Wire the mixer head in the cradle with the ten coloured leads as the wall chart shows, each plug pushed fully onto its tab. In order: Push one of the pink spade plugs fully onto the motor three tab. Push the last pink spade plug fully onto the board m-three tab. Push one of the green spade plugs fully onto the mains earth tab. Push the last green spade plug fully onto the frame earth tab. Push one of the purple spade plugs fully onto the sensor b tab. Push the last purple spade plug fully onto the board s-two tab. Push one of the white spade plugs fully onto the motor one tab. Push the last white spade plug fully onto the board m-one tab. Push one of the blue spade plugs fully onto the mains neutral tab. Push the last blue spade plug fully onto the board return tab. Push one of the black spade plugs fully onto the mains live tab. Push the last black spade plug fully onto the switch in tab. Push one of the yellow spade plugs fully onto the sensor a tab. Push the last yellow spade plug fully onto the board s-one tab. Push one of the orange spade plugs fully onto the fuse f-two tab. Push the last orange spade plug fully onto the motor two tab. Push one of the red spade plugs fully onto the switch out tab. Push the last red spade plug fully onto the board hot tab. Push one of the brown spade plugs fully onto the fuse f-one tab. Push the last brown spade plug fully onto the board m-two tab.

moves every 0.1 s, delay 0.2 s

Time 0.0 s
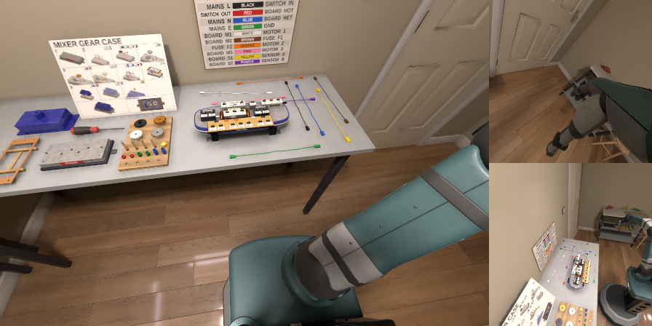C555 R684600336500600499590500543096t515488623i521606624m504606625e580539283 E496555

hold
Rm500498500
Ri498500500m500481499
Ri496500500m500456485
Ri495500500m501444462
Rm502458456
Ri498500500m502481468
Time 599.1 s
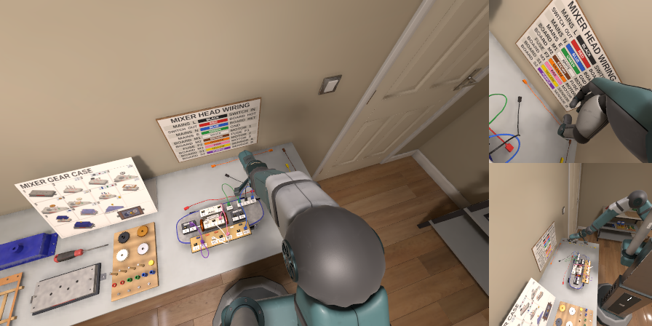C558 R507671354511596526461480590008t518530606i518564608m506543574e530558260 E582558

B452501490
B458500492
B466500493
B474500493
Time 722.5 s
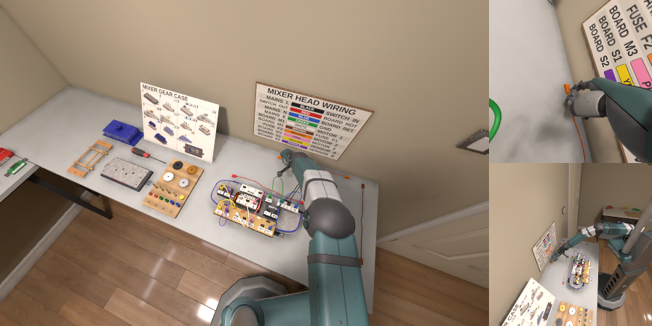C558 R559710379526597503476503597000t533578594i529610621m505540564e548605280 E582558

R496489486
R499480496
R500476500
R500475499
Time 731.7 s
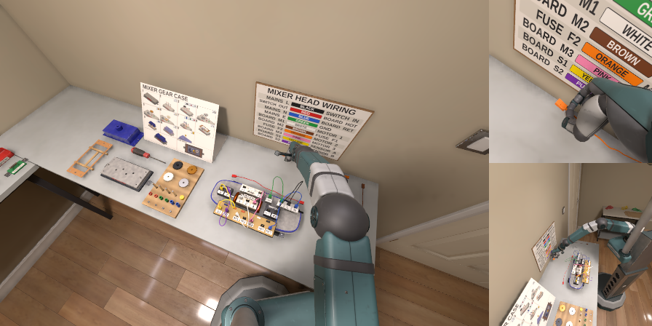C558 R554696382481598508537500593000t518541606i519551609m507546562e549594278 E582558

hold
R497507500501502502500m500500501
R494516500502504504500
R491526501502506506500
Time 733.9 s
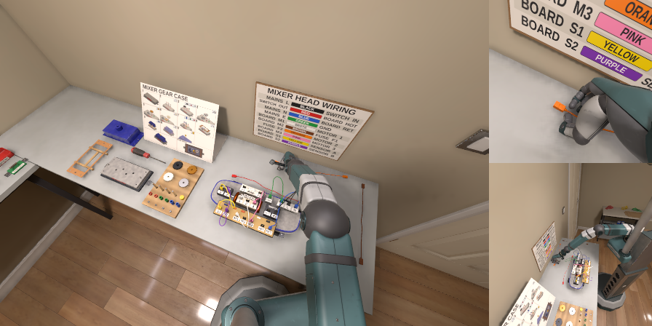C558 R549714383473595514546500589005t518533606i518561608m507544574e547609281 E582558

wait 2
R499500501i499499500
R497500502t500505500i500495500
hold
Ri501495500
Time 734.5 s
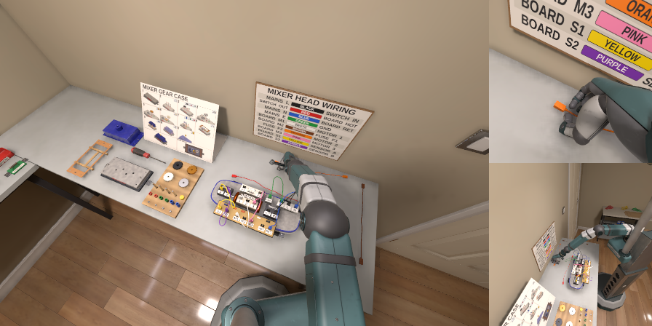C558 R549715383473595514546500589004t518533606i518561608m507544574e547609281 E582558

Ri501495500
Ri501495500
Rt499501500i500496500
Rt499502500i500495499
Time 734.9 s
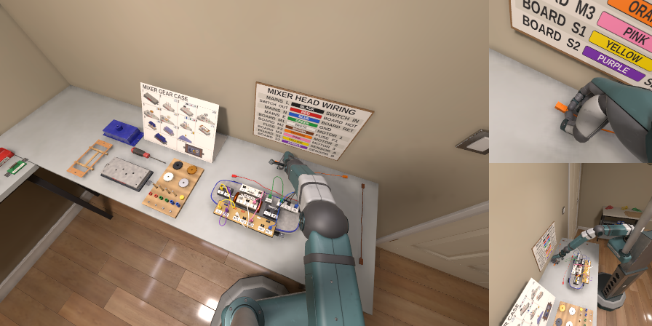C558 R549715383472595514546500589000t518538606i519553608m507544574e547610281 E582558

Rt500504500i501495499
hold
Rt500505497i501494496
Rt502516489i503485488m500500497
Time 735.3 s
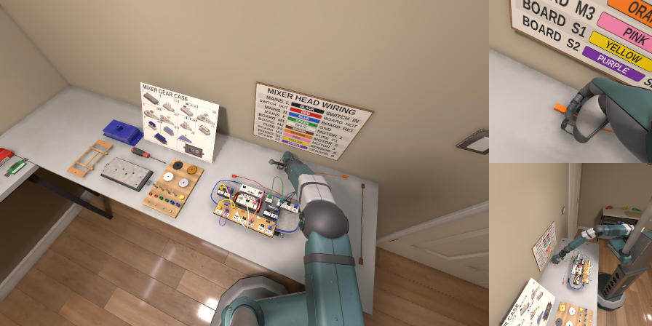C558 R549715383472595514546500589000t518538607i519552609m507544574e547610281 E582558

Rt503525481i505477479
Rt504527479i506476477m500500497
Rt504525481i506477480m500500497
Rt503522484i505480483m500500497
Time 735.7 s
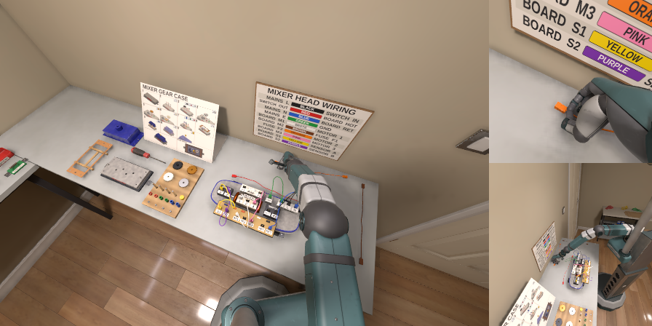C558 R549715383472595514546500589000t518539606i519550608m507544571e547610281 E582558

Rt502519488i504483487m500500497
Rt501515491i503486490m500500497
Rt501514492i503487491m500500497
Rm500500497
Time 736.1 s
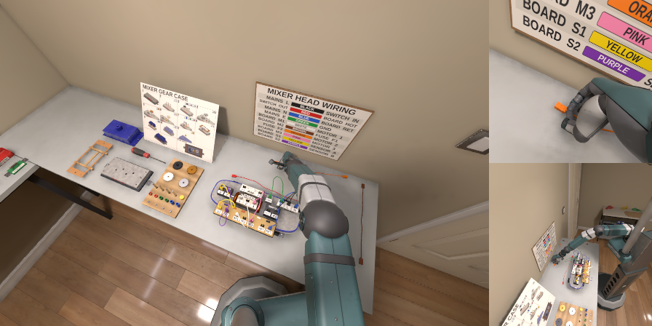C558 R549715383472595514546500589000t518539607i519551608m507544568e547610281 E582558

Rt502517489i504485488m500500497
Rt502519487i504482486
R500499500t503523483i505479482m500501498
R500494500t504525481i506478480
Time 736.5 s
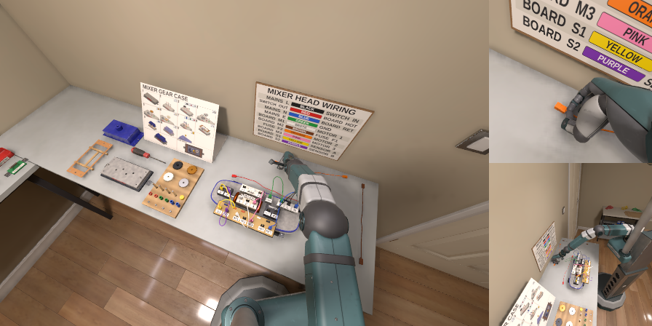C558 R549715383472595514546500589000t518539607i519551608m507544564e547610281 E582558

R501487500
R502479499t503522485i505481484m500501498
R502475498t502518488i504484487
R503473498500501500500t501514491i503487490
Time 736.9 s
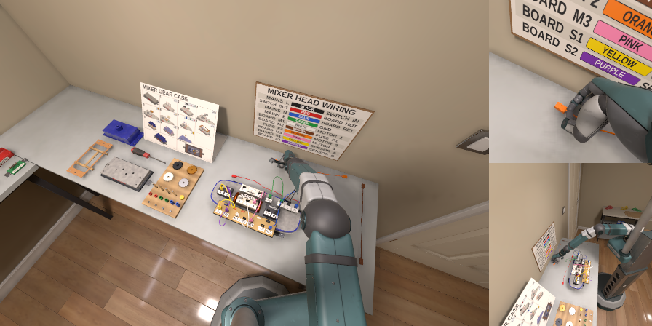C558 R549710383473595514546500589000t518539607i519550608m507545563e547605280 E582558

R504476498
R504479498m500500501
R503483498i503487490
R503487499
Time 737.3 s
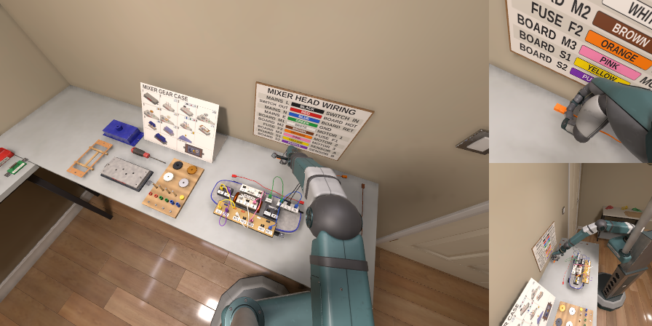C558 R550700382473595515547500588000t518539607i519551608m507546561e548596279 E582558

R502491499
R501494499
hold
hold
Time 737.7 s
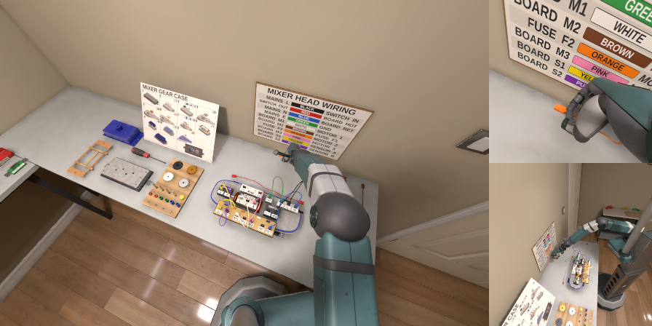C558 R551695382473595515547500588000t518539607i519551608m507546562e548592278 E582558

hold
R502492499500501501500
R503482499
R505470498500501500500
R506462497
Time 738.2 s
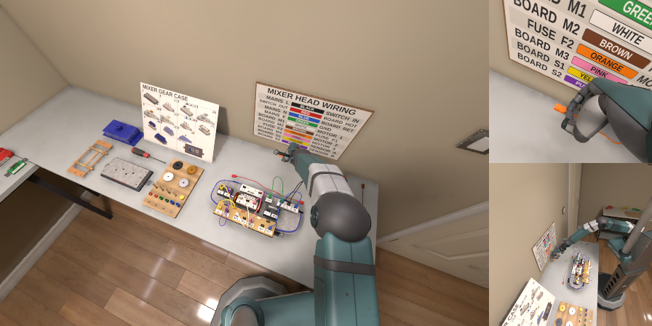C558 R552694381473595515548500588000t518539607i519551608m507546562e548591277 E582558

R508456496500501500500
R508453496
R508451496500501500500
R508451496500501500500
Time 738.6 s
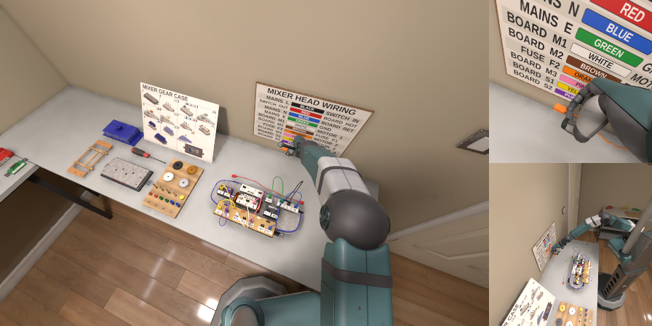C558 R555677380473595516549500587000t518539607i519551608m507546562e549577272 E582558

R509452496499501500500
R509451496499501500500
R507451497500501500500
R504452497500500499500
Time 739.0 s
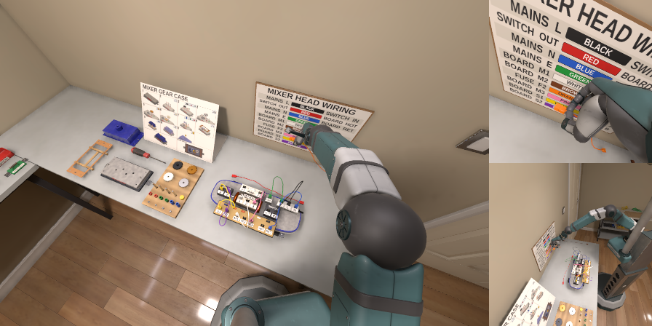C558 R558658379473595516551500586000t518539607i519551608m507546562e549568267 E582558

R492457500500495497500
R477464504501490494500
R463479508502485492500
R454492510502482490500
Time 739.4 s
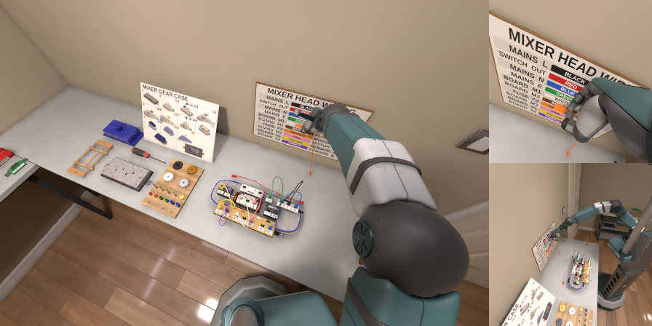C558 R557637378476596515547498588000t518539607i519551608m507546562e547558260 E582558

R450500511502481490500
R449503511503481490500
R449504510503481490500
R449503510504482490500t502516490i503485489
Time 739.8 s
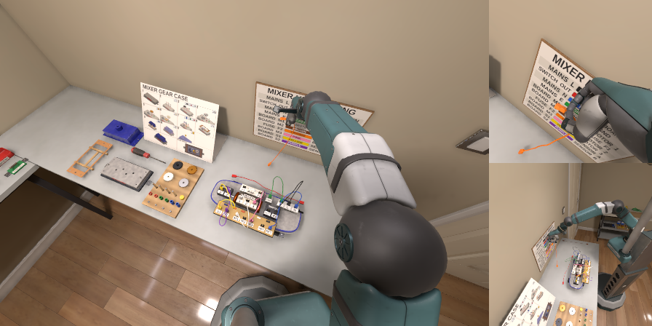C558 R541633382485598513526491596000t518539607i519551608m507546562e542559262 E582558

R449504510504482490500t502514491i503487490
R449503510504482490500
R449503509505482490500t502516490i503485489
R451505509505483490500t502514491i503487490
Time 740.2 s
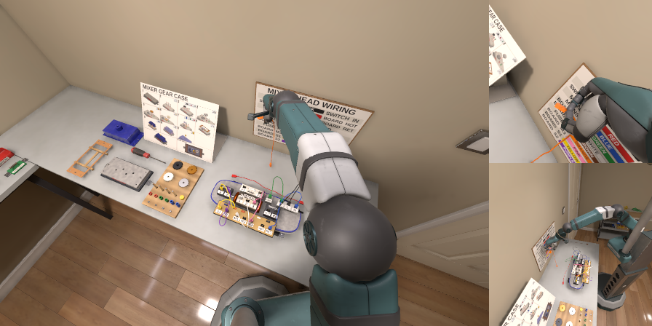C558 R521635386496599515497485599000t518539607i519551608m507546562e534564265 E582558

R462514509505484490500
R477524508505487490500
R503529505504494494500t502517489i504484488
R526529500502501498500t502514491i503487490
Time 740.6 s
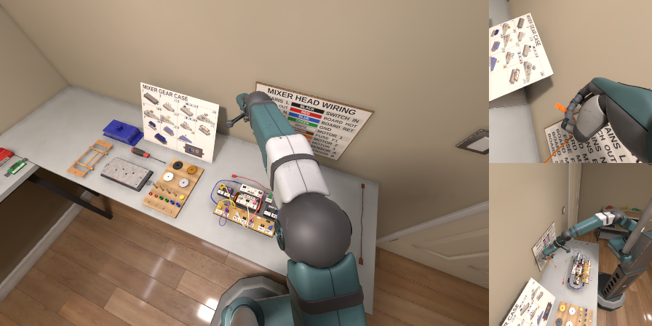C558 R502638391507597522469481593000t518539607i519551608m507546562e526571269 E582558

R538528496501504499500
R539528492501504498500
R537526484502502496500
R534522474504499493500
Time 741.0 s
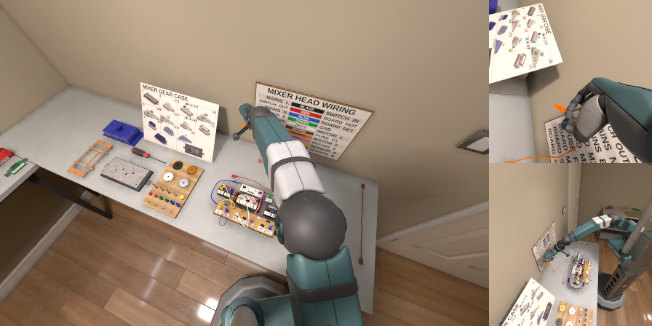C558 R509650392512596526465480592000t518539607i519551608m507546562e528575271 E582558

R529517465505496490500
R524514459505493488500t502516490i503485489
R519512456505492486500t502518488i504483487
R515512454506490485500t503521486i505481485
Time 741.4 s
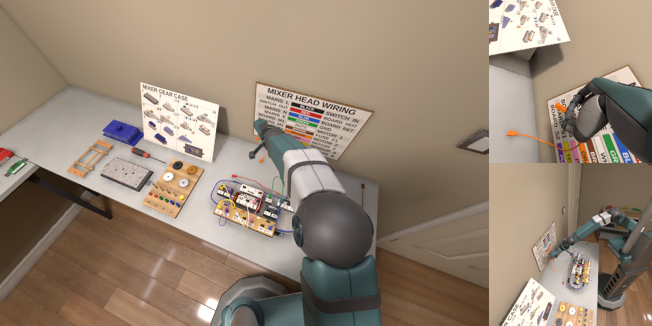C558 R524660382521593531462478590000t518539607i519551608m507546562e533568267 E582558

R508512451507487482500t503523483i505479482
R499512451507485479500t504525481i506477480
R490512454508483478500t504527478i506476477
R484512458509482478500
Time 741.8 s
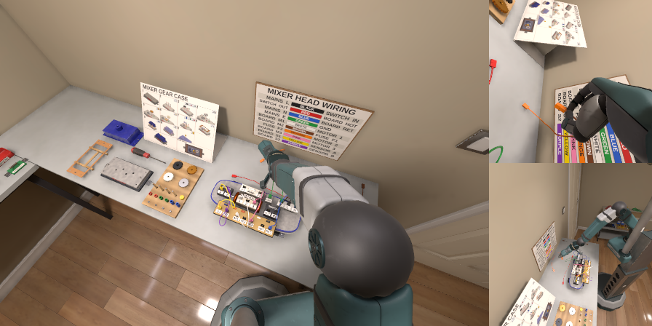C558 R530665363535582545444480581000t518539607i519551608m507546562e535558260 E582558

R483511464509484480500
R484510469508486482500
R486510474506488485500
R489510478505491488500t504524482i506478481
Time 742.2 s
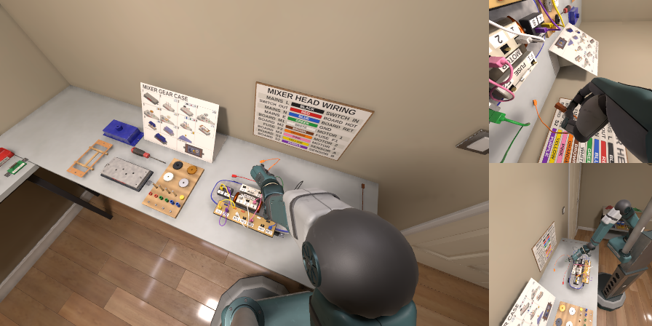C558 R525668345544562564422492562000t518539607i519550608m507546562e531555258 E582558

R493510485504494493500t503521485i505481484m500500498
R496509491502497496500t502517489i504484488
R499506496t502514491i503487490m500500499
Rm500500501
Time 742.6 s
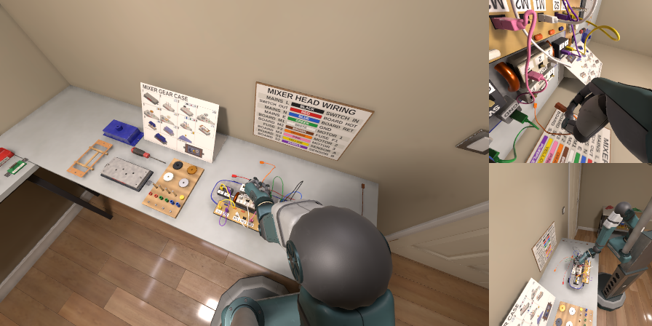C558 R520672336545548575413502550000t518539607i519551608m507546562e528558259 E582558

R500500500500500500500
hold
hold
Rm500499501
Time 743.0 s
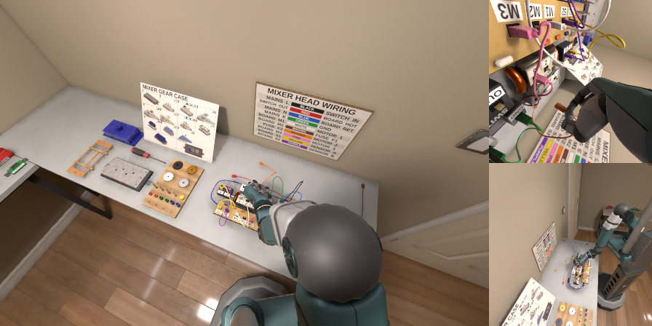C558 R520674335544547576413503549000t518539607i519551608m507546561e527559260 E582558

hold
hold
hold
hold
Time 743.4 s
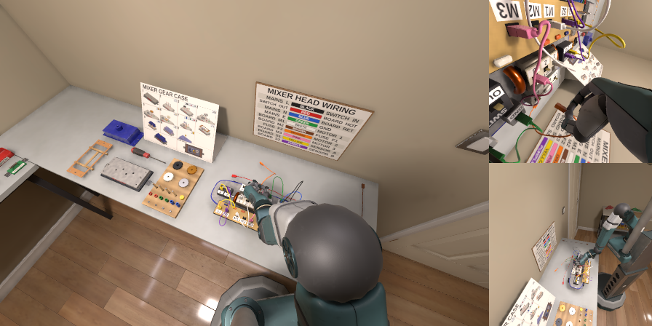C558 R520674336544547576413503549000t518539607i519551608m507545562e527559260 E582558

hold
hold
hold
hold
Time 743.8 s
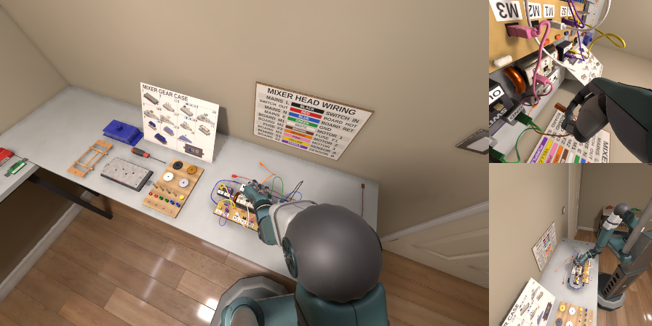C558 R520674336544547576413503549000t518539607i519551608m507545562e527559260 E582558

hold
hold
hold
hold
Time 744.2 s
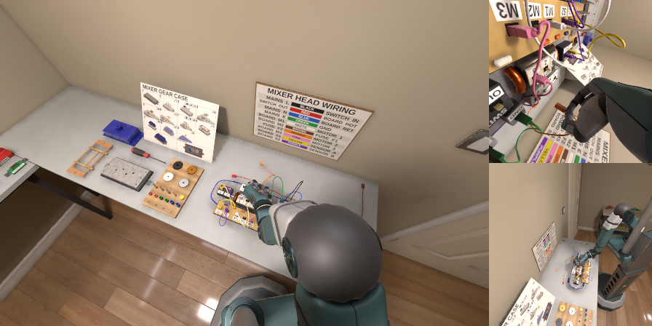C558 R520674336544547576413503549000t518539607i519551608m507545562e527559260 E582558

hold
hold
hold
hold
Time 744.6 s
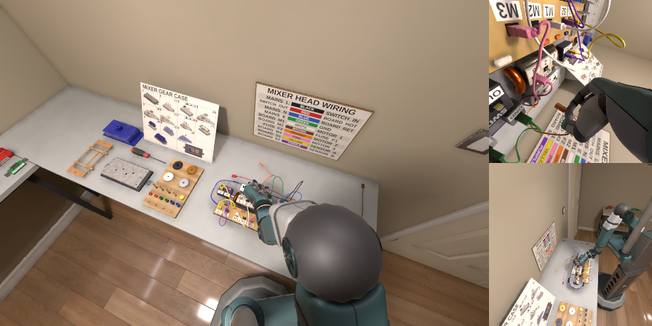C558 R520674336544547576413503549000t518539607i519551608m507545562e527559260 E582558

hold
hold
hold
hold
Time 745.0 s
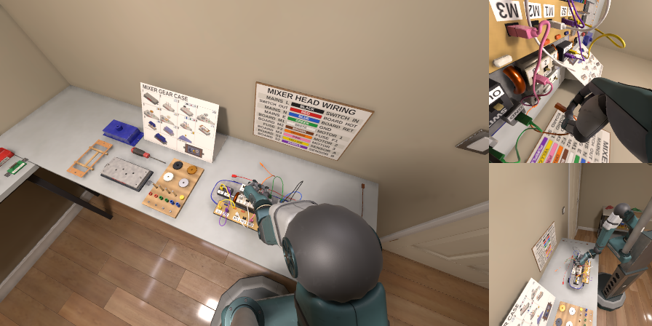C558 R520674336544547576413503549000t518539607i519551608m507545562e527559260 E582558

hold
hold
hold
hold
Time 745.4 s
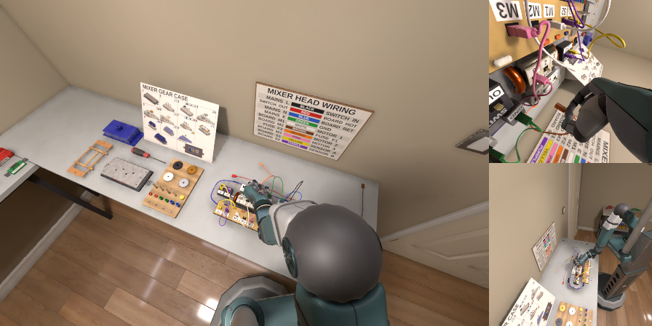C558 R520674336544547576413503549000t518539607i519551608m507545562e527559260 E582558

hold
hold
hold
hold
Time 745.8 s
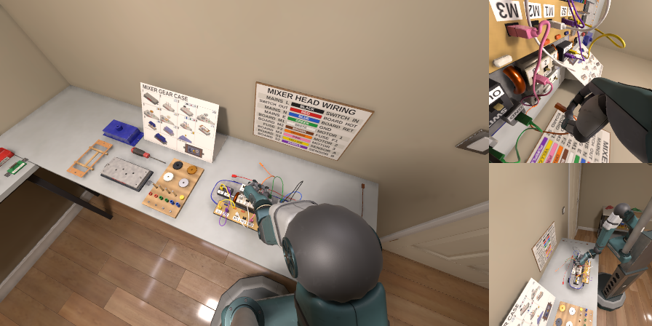C558 R520674336544547576413503549000t518539607i519551608m507545562e527559260 E582558

hold
hold
hold
hold
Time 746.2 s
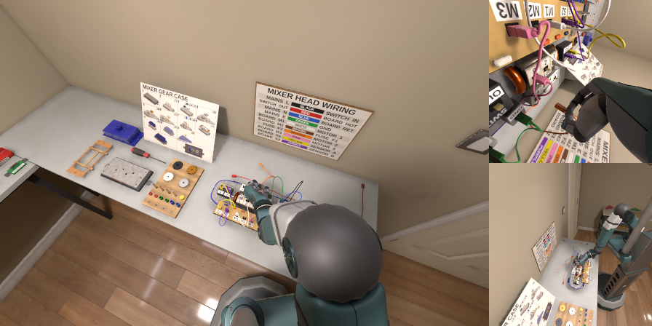C558 R520674336544547576413503549000t518539607i519551608m507545562e527559260 E582558

hold
hold
hold
R500504499502498497500
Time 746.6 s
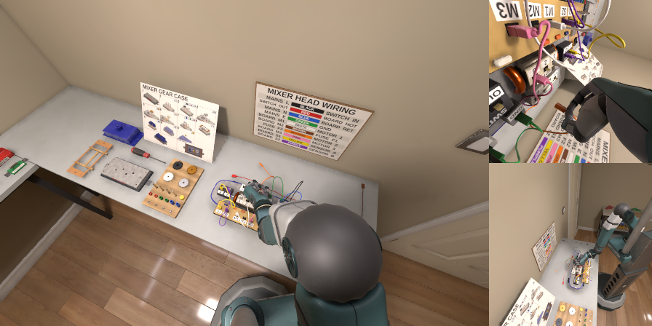C558 R520674336544547576413503549000t518539607i519551608m507545562e527559260 E582558

R500508498503497494500
R500512499503497493500
R500513499502497494500
R500513499
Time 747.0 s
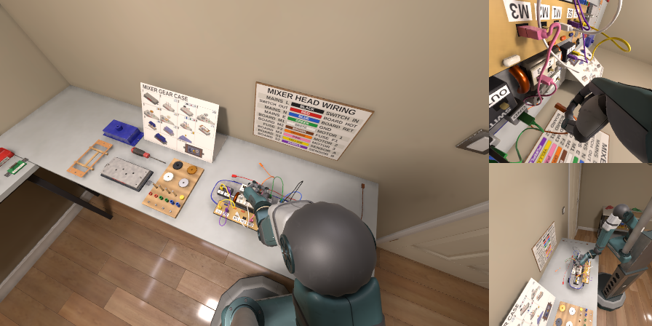C558 R520676335545543579412507547000t518539607i519551608m507545562e526562263 E582558

R500511500501499499500
R500508500
R500507500500500500500
R500505500
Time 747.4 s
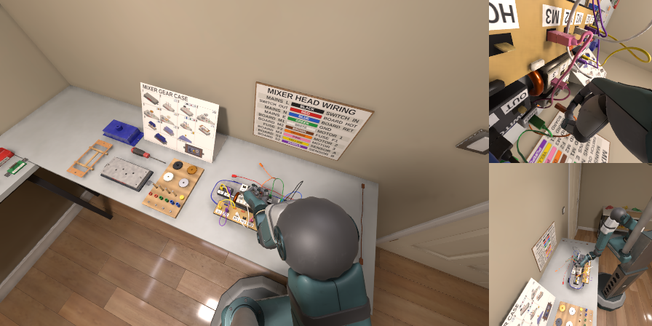C558 R520680335545539580411510545000t518539607i519551608m507545562e526566265 E582558

R500505500
hold
Rt502517489i504484488
Rt503520486i505482485
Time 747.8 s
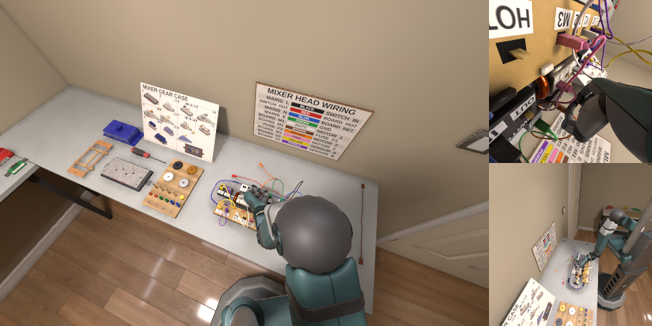C558 R520683336545539580411510545000t518539607i519551608m507545562e526568267 E582558

Rt503522484i505480483
Rt504524482i506478481
Rt504526479i506476478
Rt505527478i507476477
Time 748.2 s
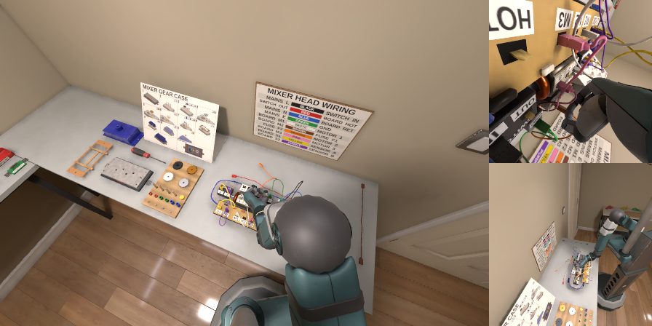C558 R520683336545539580411510545000t518539607i519551608m507545562e526568267 E582558

hold
hold
hold
hold
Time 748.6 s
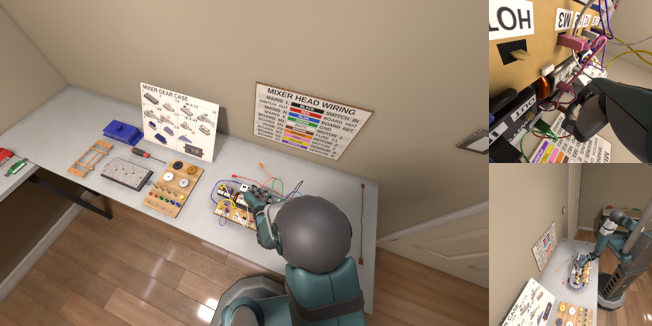C558 R520683336545539580411510545000t518539607i519550608m507545562e526568267 E582558

hold
hold
hold
hold
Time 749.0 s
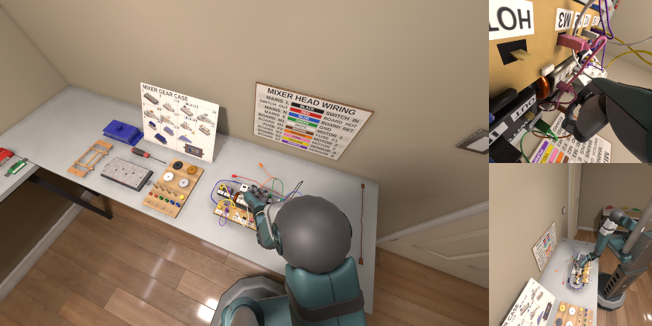C558 R520683336545539580411510545000t518539607i519550608m507545562e526568267 E582558

hold
hold
hold
hold
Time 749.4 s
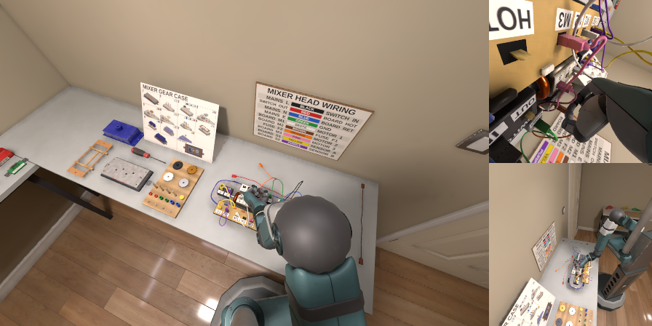C558 R520683336545539580411510545000t518539607i519550608m507545562e526568267 E582558

hold
hold
hold
hold
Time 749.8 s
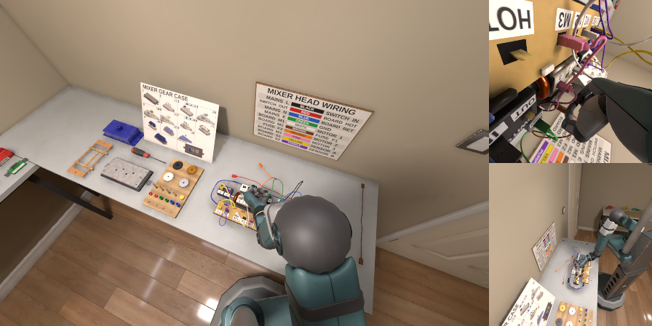C558 R520683336545539580411510545000t518539607i519550608m507545562e526568267 E582558

hold
hold
hold
hold
